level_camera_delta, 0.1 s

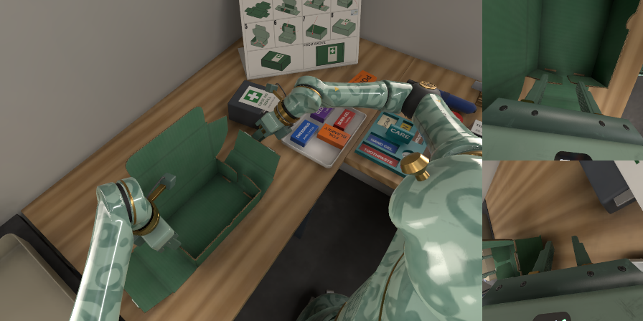R 20 675 532, -62 78 -7, 56 50 66, 36. L -183 643 244, 11 99 12, 71 1 -70, 55. Base. Camera 724, -2 82 57, 100 2 0

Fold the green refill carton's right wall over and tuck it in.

R497503497500500500500 L500506500499500499501 B500500500
